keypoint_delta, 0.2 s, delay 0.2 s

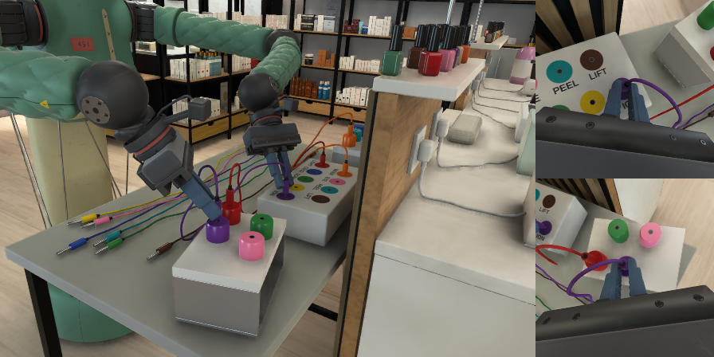R -72 277 538, 59 80 9, 15 0 -99, 12. L 47 324 756, 29 75 -59, -90 0 -44, 12. Camera 425, 2 39 92, 100 -4 0

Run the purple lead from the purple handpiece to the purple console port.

R500515500501500489497500513 L500516499510502507489502497
